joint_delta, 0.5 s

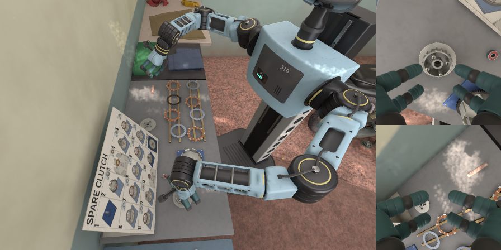R joints 63 75 -56 117 -115 83 9, 512 -347 893, 46 -11 -88, -77 -54 -34, 24, tips 19 -20 109, 19 20 109, -19 19 109, -19 -19 109. L joints 86 30 -100 68 -88 78 -42, 573 190 759, -1 0 -100, 18 -98 0, 41, tips 19 29 114, 19 -29 114, -19 -30 115, -19 30 116. Torso joints 579. Base. Camera 653 348 1450, -27 -52 -81, -91 42 4

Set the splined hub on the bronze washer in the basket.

R500500500500500500500499t500500500i500500500m500500500r500500500 L489496499488496487453499t500500499i500500499m500502498r500498497 B500500500
